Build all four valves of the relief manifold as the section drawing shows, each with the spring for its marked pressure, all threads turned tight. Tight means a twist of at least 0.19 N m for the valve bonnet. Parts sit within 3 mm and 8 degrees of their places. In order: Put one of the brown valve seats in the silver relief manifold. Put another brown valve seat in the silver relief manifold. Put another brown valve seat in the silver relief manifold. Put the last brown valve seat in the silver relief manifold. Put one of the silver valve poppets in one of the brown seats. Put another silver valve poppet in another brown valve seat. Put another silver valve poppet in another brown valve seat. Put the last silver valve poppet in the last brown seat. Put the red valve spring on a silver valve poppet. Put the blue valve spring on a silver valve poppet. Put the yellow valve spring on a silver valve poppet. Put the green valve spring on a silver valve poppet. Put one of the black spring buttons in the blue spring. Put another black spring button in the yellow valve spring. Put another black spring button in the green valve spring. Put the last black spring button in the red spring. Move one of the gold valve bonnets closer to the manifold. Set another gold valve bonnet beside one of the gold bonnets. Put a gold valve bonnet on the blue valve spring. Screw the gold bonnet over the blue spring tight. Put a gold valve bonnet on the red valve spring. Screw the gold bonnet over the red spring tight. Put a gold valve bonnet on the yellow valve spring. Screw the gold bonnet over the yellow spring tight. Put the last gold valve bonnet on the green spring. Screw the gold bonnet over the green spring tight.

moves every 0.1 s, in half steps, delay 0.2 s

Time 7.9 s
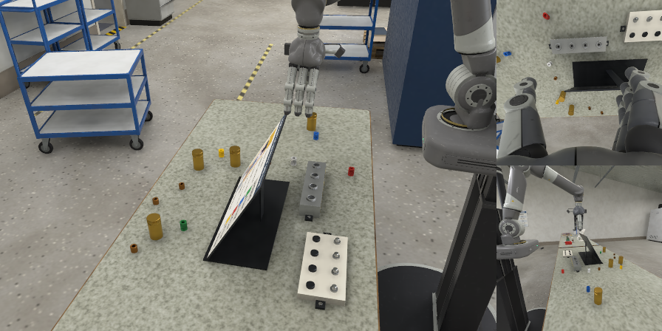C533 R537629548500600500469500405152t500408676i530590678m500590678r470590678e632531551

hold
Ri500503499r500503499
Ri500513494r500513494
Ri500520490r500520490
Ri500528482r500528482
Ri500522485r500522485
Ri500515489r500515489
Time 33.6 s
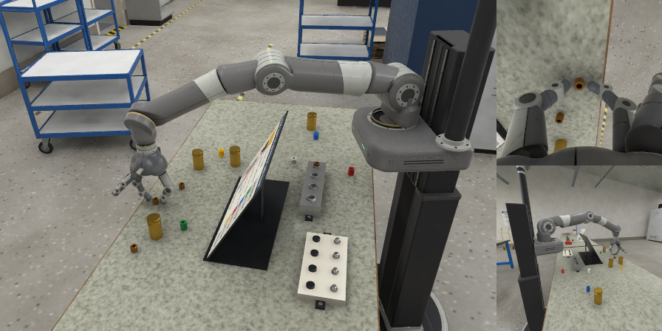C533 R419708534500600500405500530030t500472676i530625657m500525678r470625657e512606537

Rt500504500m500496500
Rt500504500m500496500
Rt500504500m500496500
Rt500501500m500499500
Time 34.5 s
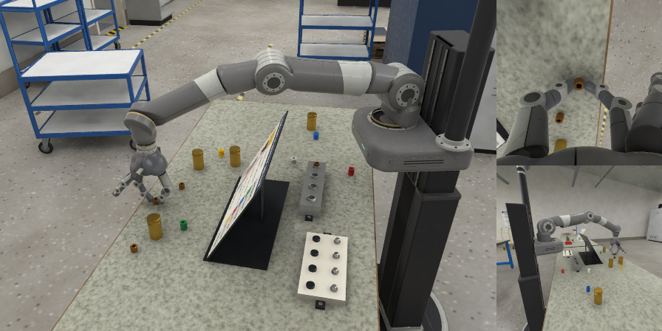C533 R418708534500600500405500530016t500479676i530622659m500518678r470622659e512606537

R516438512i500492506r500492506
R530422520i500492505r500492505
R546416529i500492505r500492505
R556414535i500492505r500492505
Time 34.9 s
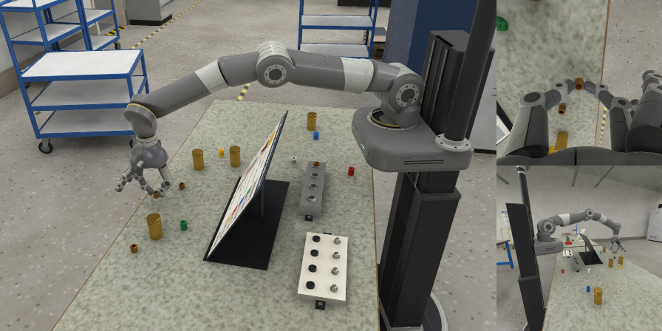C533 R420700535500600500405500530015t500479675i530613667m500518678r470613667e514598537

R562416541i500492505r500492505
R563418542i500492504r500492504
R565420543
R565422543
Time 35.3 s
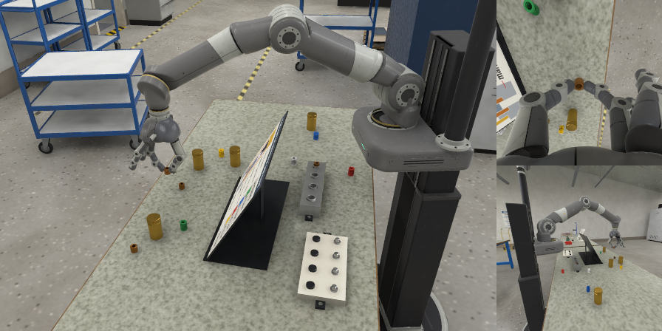C533 R431682543499600500405499530015t500479675i530603673m500518678r470603673e523575540

R564422545i500496501r500496501
R564424545
R567424544499498497500
R569424545
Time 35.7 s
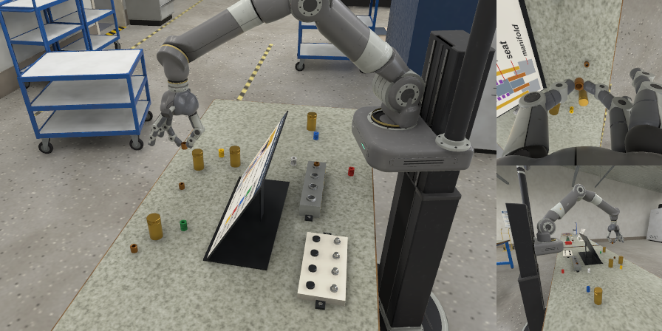C533 R446664552499600500405499530015t500479675i530597675m500518678r470597675e537557543

R568426547
R569432548
R571438549
R567446544
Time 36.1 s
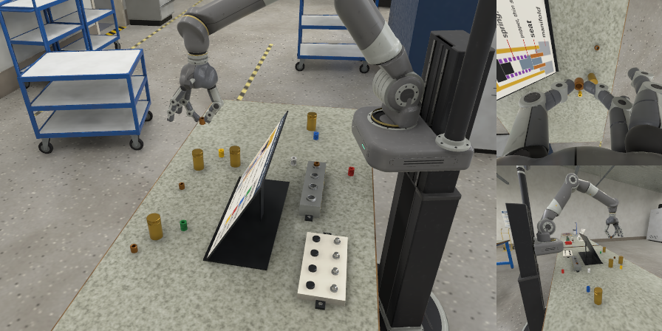C533 R460648562499600499404499529015t500479675i530594676m500518678r470594676e553544548

R555456537
R539470528
R524482519
R514490511
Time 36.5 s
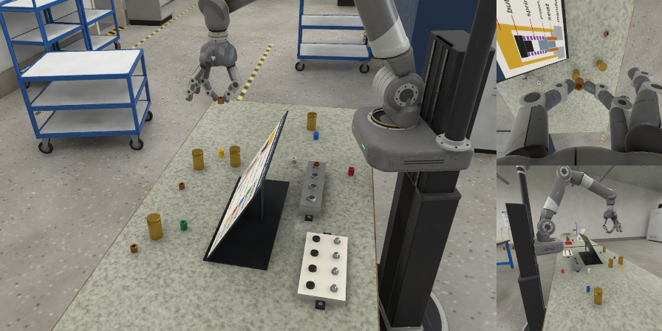C533 R473637571499600499404499529015t500479675i530594676m500518678r470594676e567536551

R510494506501500498500
R505496503
R502498501501500498500
hold
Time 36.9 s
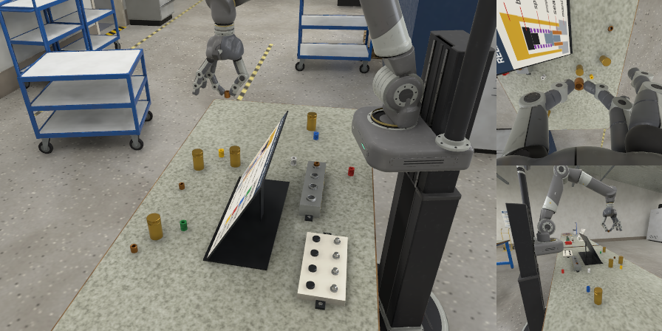C533 R478633574499600499404500529015t500479675i530594676m500518678r470594676e571534552

hold
B498500503
B493500513
B485500527
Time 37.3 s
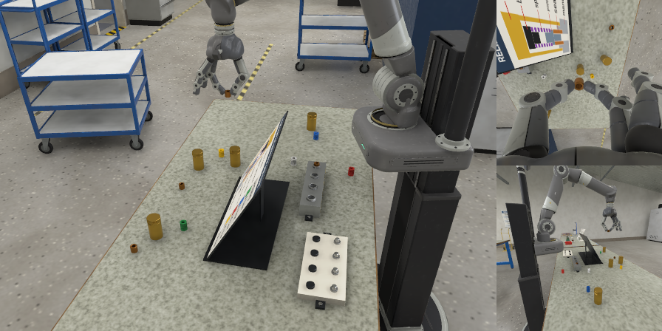C533 R479633575500600500404500529015t500479675i530594676m500518678r470594676e570534552

B478499540
R504496498 B472499551
B466498559
B462498566
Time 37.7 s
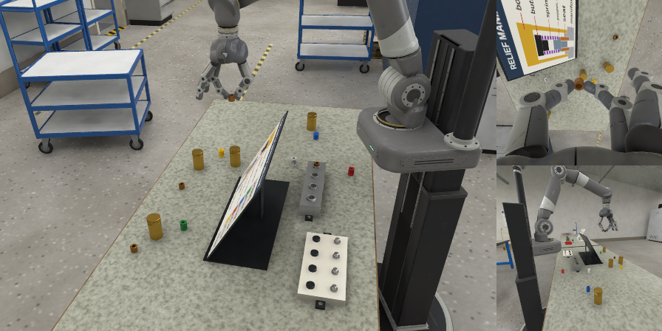C533 R483633564501600500402501522015t500479675i530594676m500518678r470594676e576534549

R503498499 B460498570
B460497572
R500500500 B461497572
B463498565
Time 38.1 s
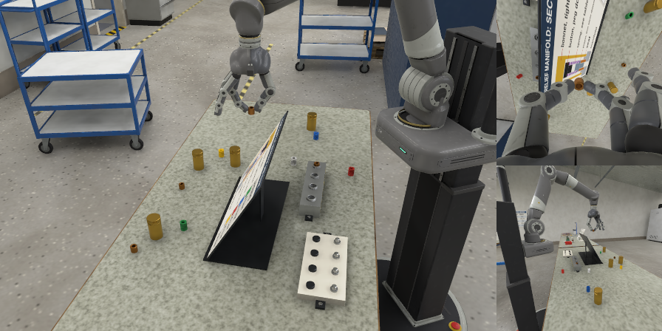C533 R500632538500600500400500502015t500479675i530594676m500518678r470594676e594534542

R499500502 B467498556
B472499549
B479499537
R497502501 B487499524
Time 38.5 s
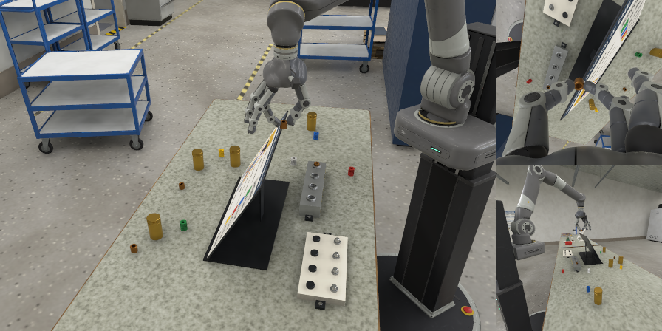C533 R522632516500600500402500481015t500479675i530594676m500518678r470594676e613534539

B495500511
R496500502
R496500502
hold
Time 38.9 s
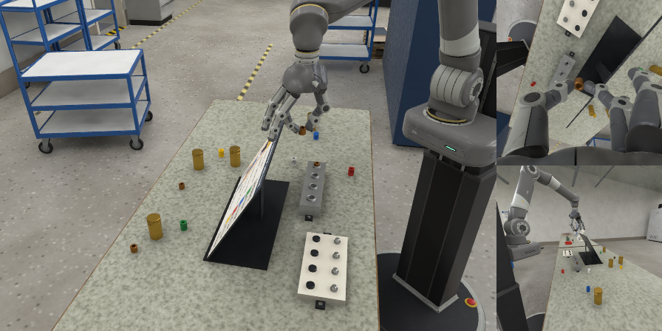C533 R532632509500600500404500474015t500479675i530594676m500518678r470594676e621534539

hold
R509496508500498500500
R520494517500494500500
R535494528500484500500
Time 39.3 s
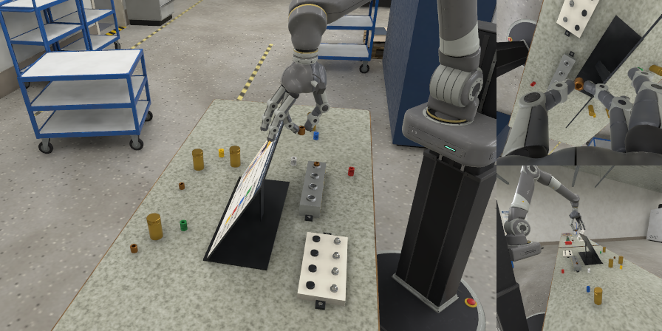C533 R531632509500600500404500474015t500479675i530594676m500518678r470594676e621534539

R542496534500472500500
R544502535500466500500
R541512536500464500500
R538524534501464498500
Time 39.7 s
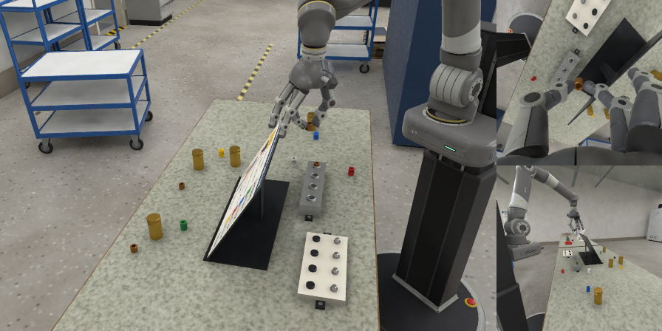C533 R538631515500600500408500462015t500479675i530594676m500518678r470594676e627531544

R534536534501466498500
R532550537501466498500
R532560540500468500500
R530572543500474500500
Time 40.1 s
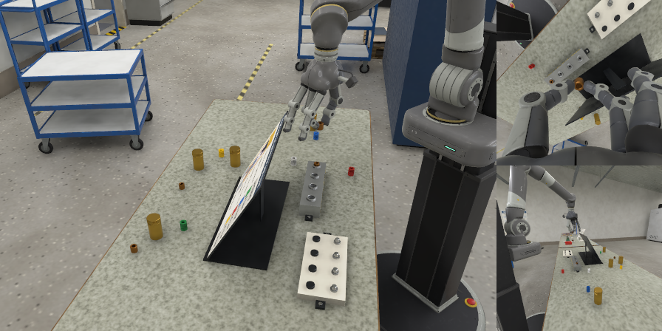C533 R546637523500600500422500438015t500479675i530594676m500518678r470594676e634529549

R528582547500484500500
R521588547500502500500
R515586549500518500500
R509576545502528501500
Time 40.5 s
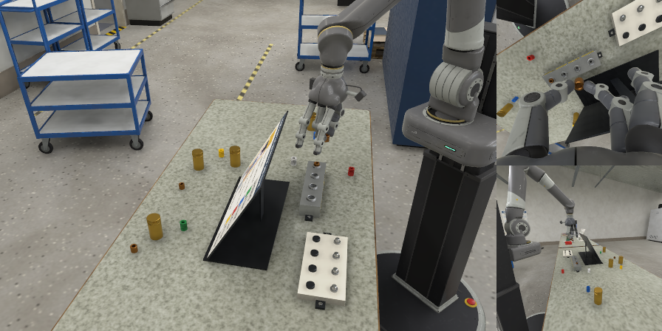C533 R553653532500600500435500424015t500479675i530594676m500518678r470594676e633529551

R500564539502534501500
R496554535499536502500
R495550532499536502500
R493546531500534500500
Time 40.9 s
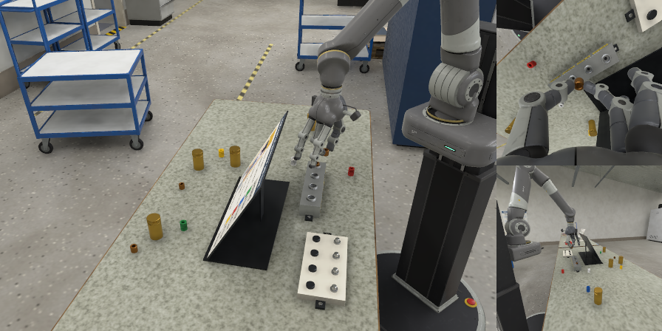C533 R555668541500600500424501435015t500479675i530594676m500518678r470594676e625532547

R492544530500534500500
R490542529501532503500
R491538527501528503500
R493528519500516500500
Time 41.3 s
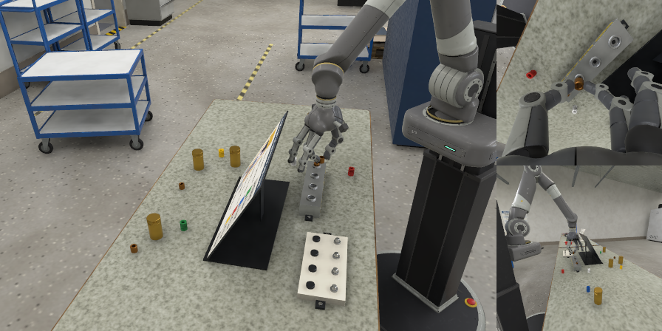C533 R553681549501600500408501461015t500479675i530594676m500518678r470594676e615535545

R494520510500506500500
R497512505
R501506503
hold
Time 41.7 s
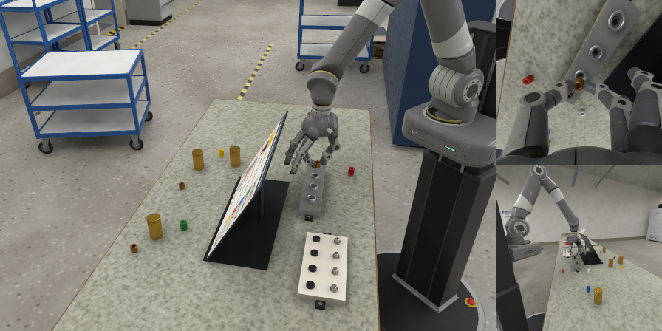C533 R552687553501600500403501474015t500479675i530594676m500518678r470594676e608538544

hold
hold
R497508501
R496516500
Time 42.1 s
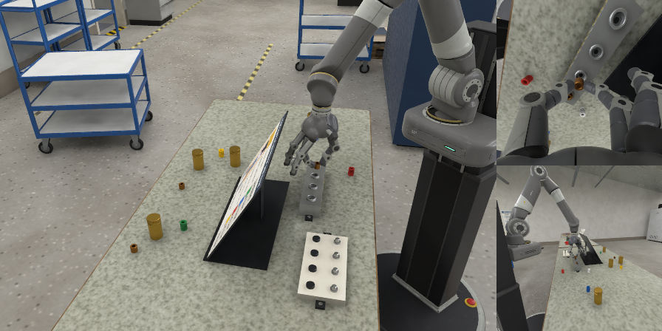C533 R551689554500600500403500474015t500479675i530594676m500518678r470594676e608539544

R494520499
R494520499
R497518501
R500514500
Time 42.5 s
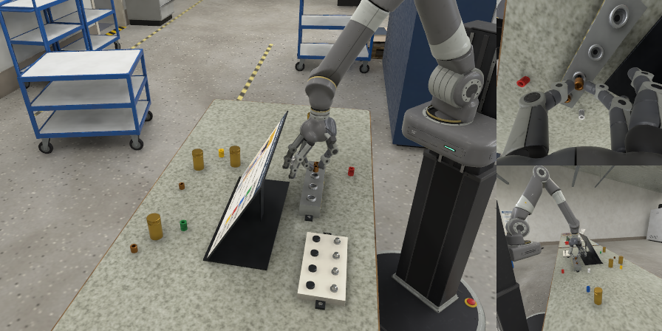C533 R550692554500600500403500474015t500479675i530594676m500518678r470594676e605540543

R500512500
R500512500
R500512500
R500510500
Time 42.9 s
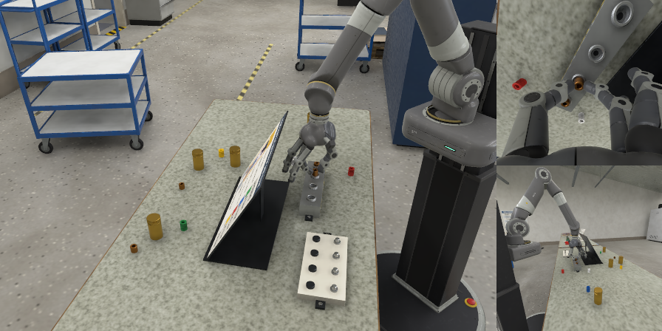C533 R550696554500600500403500474015t500479675i530594676m500518678r470594676e601542543

R500506500
R500502500
hold
hold
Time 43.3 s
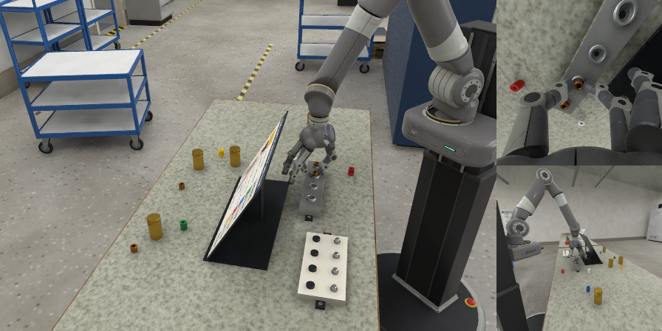C533 R550697554500600500403500474015t500479675i530594676m500517677r470594676e600543543

Rt500504499m500495499
Rt500501500m500499500
Rt500498500m500501500
Rt500497500m500502500
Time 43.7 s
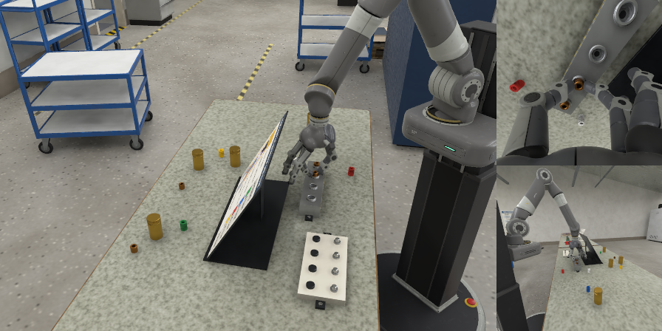C533 R550697554500600500403500474016t500479675i530594676m500518678r470594676e600543543

Rt500496500m500504500
Rt500495500i500509496m500506500r500509496
Ri500519490r500519490
Rt500497500i500518490m500504500r500518490
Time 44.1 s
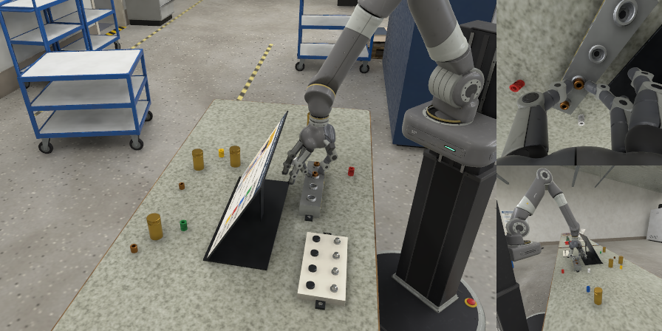C533 R550697554500600500403500474022t500476676i530594676m500521678r470594676e600543543

Rt500498500i500516490r500516490
Ri500513490r500513490
R500492500i500511492r500511492
R500480500i500508494r500508494
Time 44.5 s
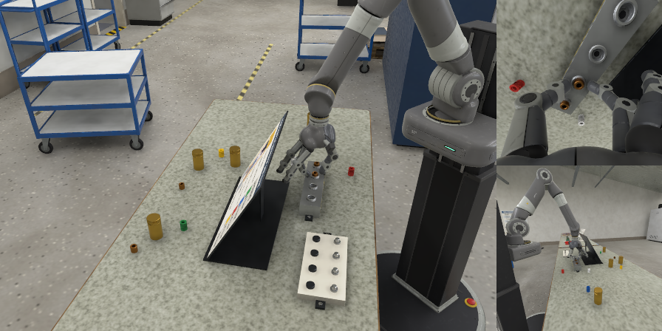C533 R550697554500600500403500474030t500472676i530614665m500526678r470615665e600543543

R502470497500498500500
R506462490500496500500i500501499r500501499
R511450481500490500500
R516434470500478500500
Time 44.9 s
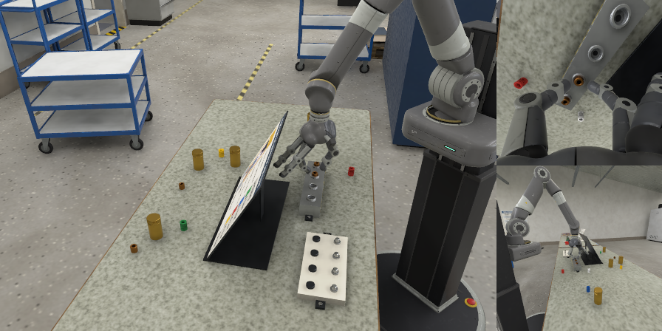C533 R550693553500600500404500473031t500472676i530624657m500526678r470624657e603541543

R519424460500470500500i500502498r500502498
R519418456501466498500
R517416452501468498500
R513414450501472498500i500503497r500503497
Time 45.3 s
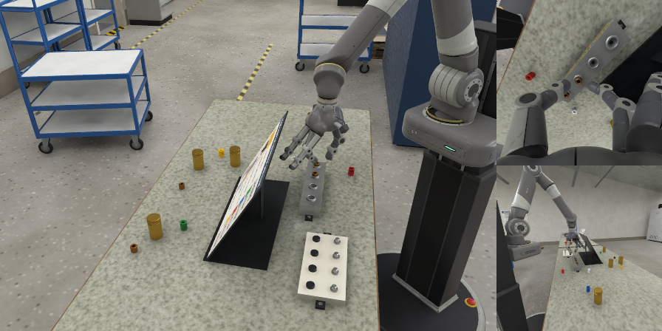C533 R554677546499600500410499456031t500472676i530622659m500526678r470622659e617534545

R507412448501480498500
R501410447499488497500
R489414445499498497500
R472418444501510498500
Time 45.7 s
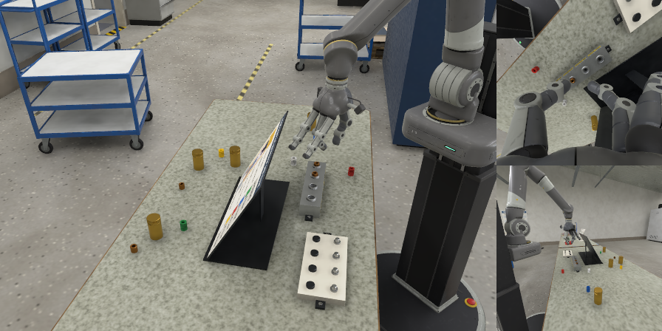C533 R557658535499600500420499440031t500472676i530622659m500526678r470622659e633529551

R453430447501520498500
R433444451499528497500
R421456456498532499500
R419468464498534499500
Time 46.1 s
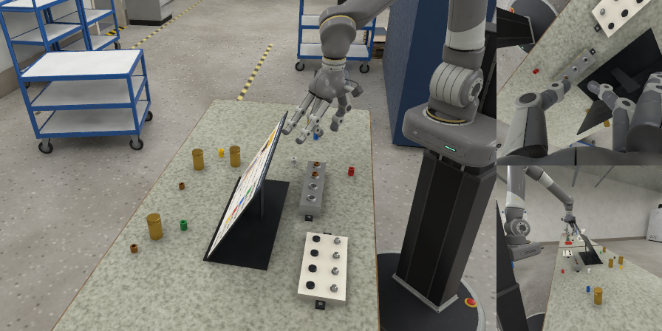C533 R549641523499600501414500449031t500472676i530622659m500526678r470622659e636529551

R427476471500530500500
R440484479499522502500
R457488486499514502500
R472492493
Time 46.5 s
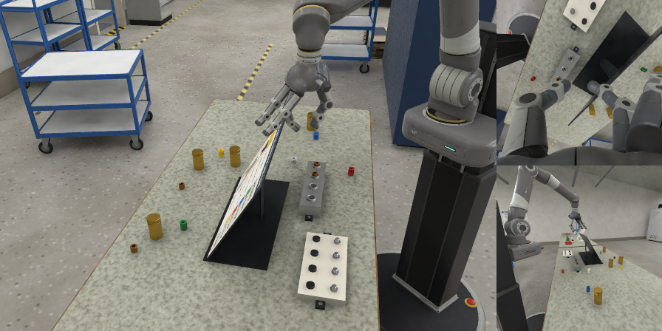C533 R533634516500600501405501470031t500472676i530622659m500526678r470622659e624533542

R482496494499502502500
R490498497
R496498500
R497498501500500500500
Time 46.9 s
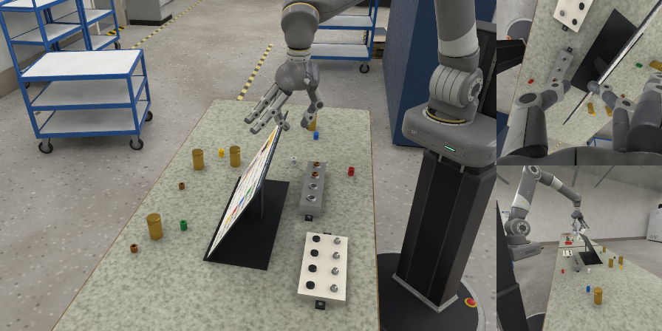C533 R527633514500600500403500475031t500472676i530622659m500526678r470622659e619535539

hold
hold
hold
R503500499 B501500496
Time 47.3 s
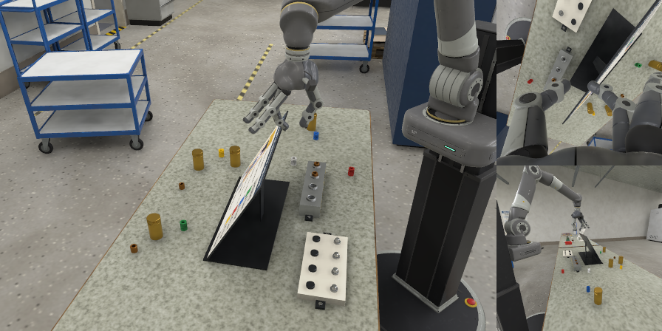C533 R527632514500600500403500475031t500472676i530622659m500526678r470622659e618535539

B504500486
B508500473
R496502502 B512500460
B515499448
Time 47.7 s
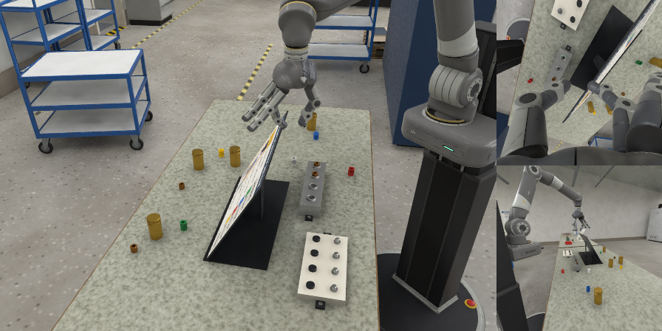C533 R525632517500600500403500477031t500472676i530622659m500526678r470622659e617535539

R498500503 B518499438
B520499433
B521499429
B521498428
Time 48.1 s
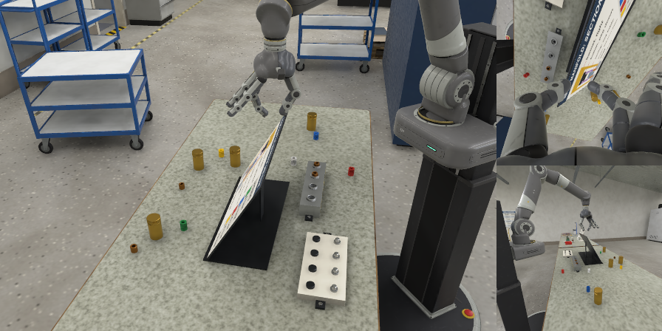C533 R514632534500600500400500491031t500472676i530622659m500526678r470622659e608535544

B521498430
B519499436
B517499443
B514499452
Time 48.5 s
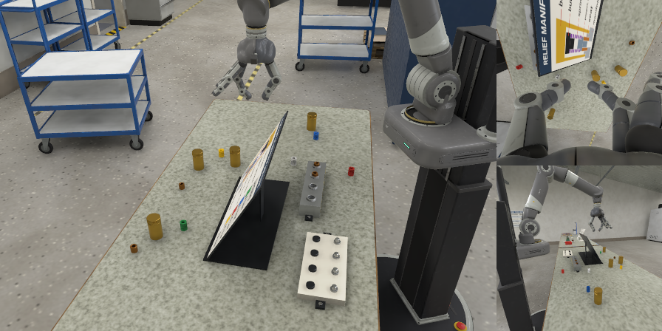C533 R501632567500600500401500516031t500472676i530622659m500526678r470622659e596535552

B511499464
R501500498 B507499478
B503500491
R500498496
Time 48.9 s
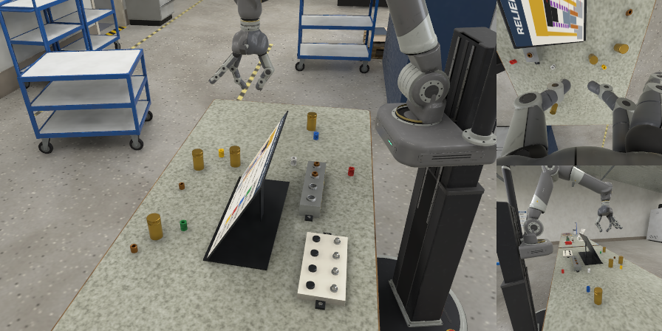C533 R498632586500600500404500529031t500472676i530622659m500526678r470622659e589535559

hold
hold
hold
R489506496
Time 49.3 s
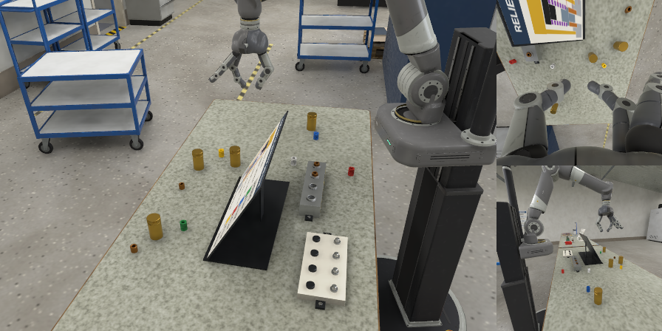C533 R497632586500600500404500530031t500472676i530622659m500526678r470622659e588535560

R473514486
R453528477
R437538470
R426550464
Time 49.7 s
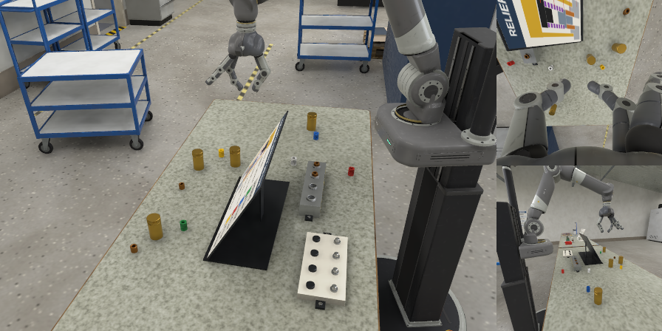C533 R493634584500600500405500530031t500472676i530622659m500526678r470622659e586536559

R418560461
R418566461
R423570462499502502500
R426572464
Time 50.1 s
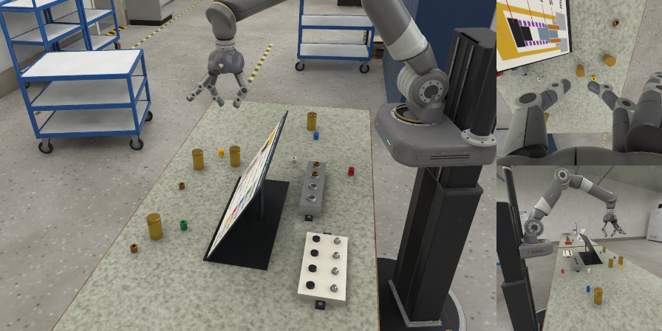C533 R477646576501600500404501530031t500472676i530622659m500526678r470622659e570545557

R428574465
R427576466
R427576466501502503500
R430576466
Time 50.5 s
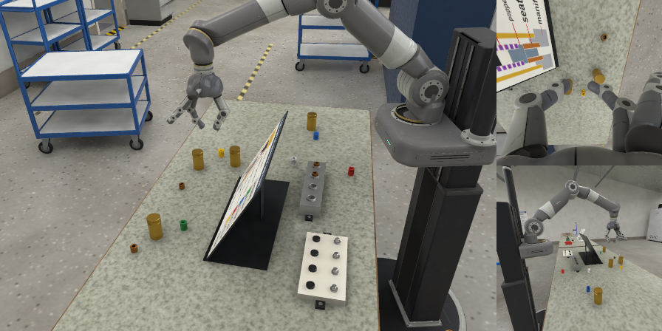C533 R460662568501600500405501531031t500472676i530622659m500526678r470622659e554559554

R430578466
R433580468
R440582472
R454574480
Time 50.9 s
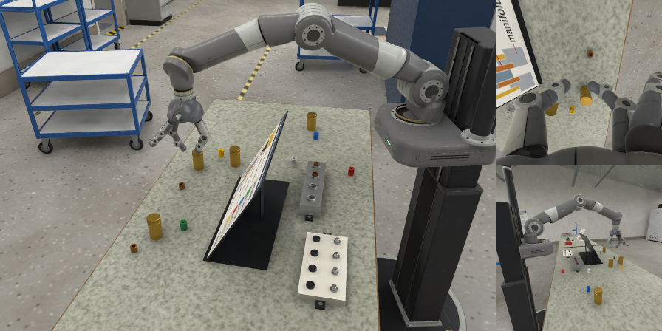C533 R445680560501600500405501531031t500472676i530622659m500526678r470622659e540580552

R470560487
R485542494
R494526499
R497516501
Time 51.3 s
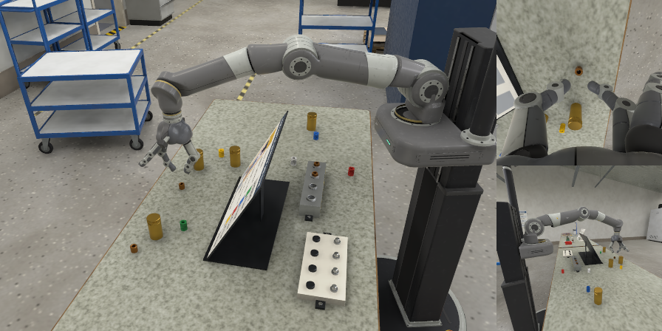C533 R437694556501600500405501531031t500472676i530622659m500526678r470622659e532601552

R497510501
hold
hold
hold
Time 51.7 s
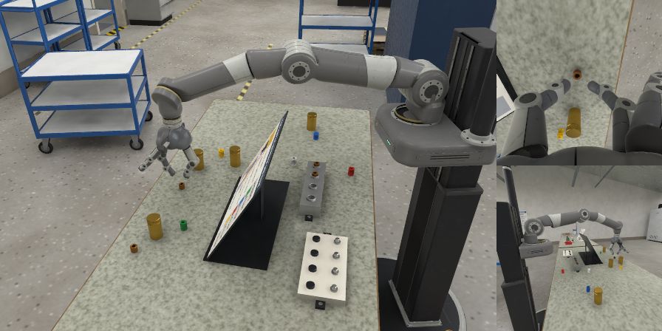C533 R436698556500600500405500531031t500472676i530622659m500526678r470622659e531604552

hold
R503508499
R505516496
R506524494
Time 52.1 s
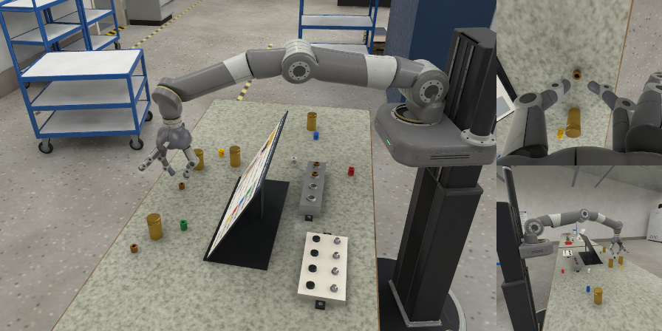C533 R436698556500600500405500531031t500472676i530622659m500526678r470622659e531604552

R505528496
R504528498
R501524498
R500520500
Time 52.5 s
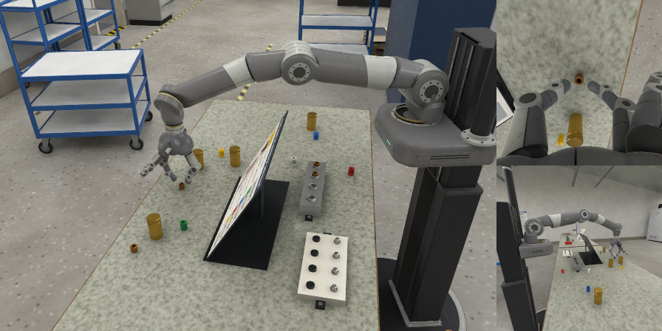C533 R437704555500600500405500531031t500472676i530622659m500526678r470622659e531605552

R500514500
R500508500
R500504500
hold
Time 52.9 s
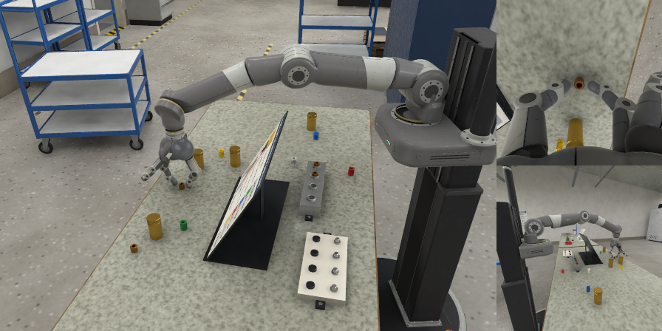C533 R437708555500600500405500531031t500472676i530622659m500526678r470622659e531607552

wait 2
Rt500505500i500503497m500495500r500503497
hold
Rt500505500m500495500
Rt500505500i500503497m500495500r500503497
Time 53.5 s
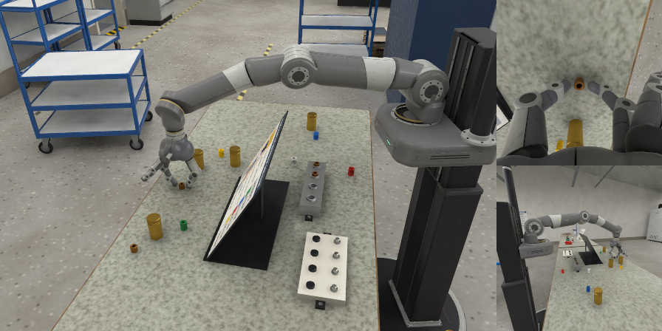C533 R437708555500600500405500531030t500472676i530622659m500525678r470622659e531608552

Rt500505500m500495500
Rt500505500m500495500
Rt500501499m500498499
Rt500503498i500502498m500494497r500502498
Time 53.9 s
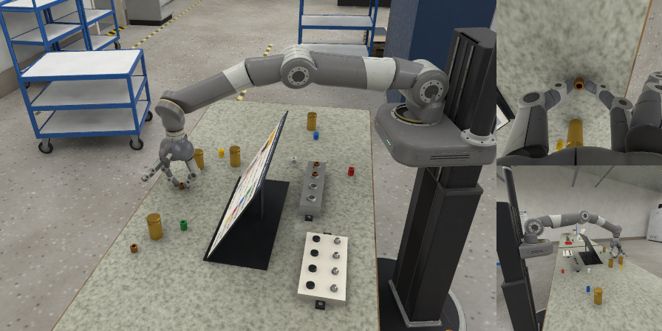C533 R437708555500600500405500531018t500478676i530621660m500520678r470621660e531608552

Rt500506498i500499501m500489496r500499501
Rt500507497i500495504m500488495r500494504
R502492501i500492506m500489496r500492506
R504480500t500508497i500492506m500489496r500492506
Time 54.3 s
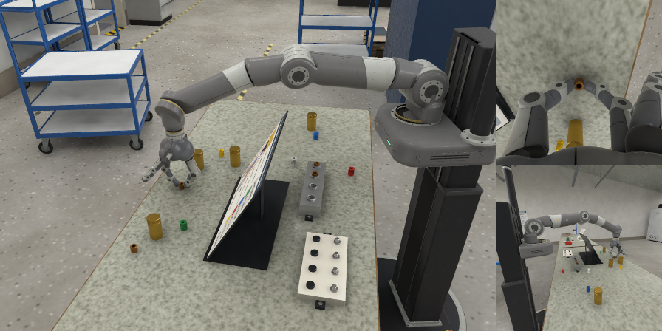C533 R437708555500600500405500531016t500479676i530620661m500518678r470620661e531608552

R517466503i500492506r500492505
R541454506t500507498i500492505r500492505
R563444512i500495503r500493505
R579442516i500498501r500492505
